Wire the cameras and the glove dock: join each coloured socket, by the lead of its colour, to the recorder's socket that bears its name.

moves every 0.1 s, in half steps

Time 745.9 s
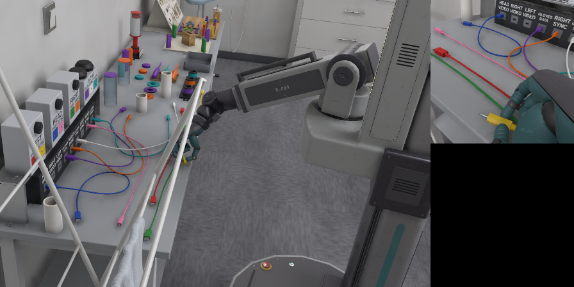C529 R497715603511587452402500479000t516537604i519557604m507533570r492529564l483531556e537661626

R485472509
R476472516500508500500
R467480522500520500500
R462492527500530500500
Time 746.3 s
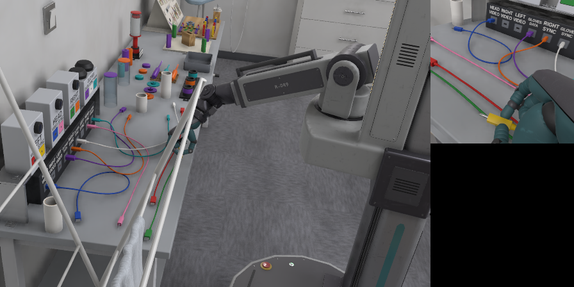C529 R492710606507587451401500485000t516537604i519557604m507533570r492529564l483531556e535657628

R460500529500534500500t502508495i502490494
R460504529500536500500t502510494i502489493
R460504527500538500500t503512493i503488492
R461502523500538500500t503513492i502486491
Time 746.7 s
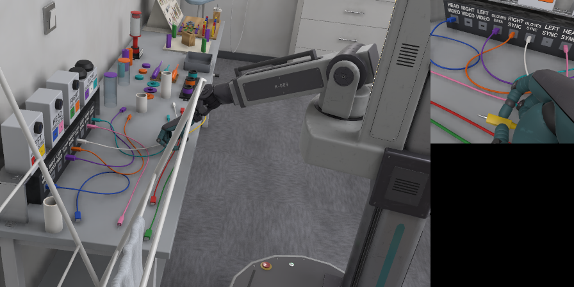C529 R483710612495587450401501511000t516537604i521557604m507533570r492529564l483531556e533657627

R463502520502538500500t503515490i501485489
R465502518502538500500t503516489i503484488
R464500516502538500500
R465496512502538500500
